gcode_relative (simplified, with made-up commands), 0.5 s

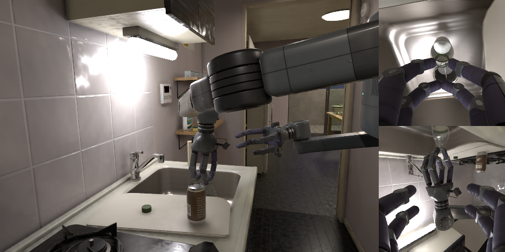R 448 -254 153, 75 65 -13, -65 76 0, 91, tips 22 -55 176, 22 55 176, -22 55 175, -22 -55 176. L 601 -145 38, 8 -1 -100, 15 99 0, 18, tips 22 18 176, 22 -19 175, -22 -9 171, -22 8 172. Camera 352 718 376, 32 -93 -15, -95 -32 -3

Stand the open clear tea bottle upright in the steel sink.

T1 G91 G1 X0.0 Y0.0 Z0.0 A0.0 B0.0 C0.0 S91.5
T2 G91 G1 X0.3 Y-0.3 Z-7.5 A0.0 B0.0 C0.0 S3.3
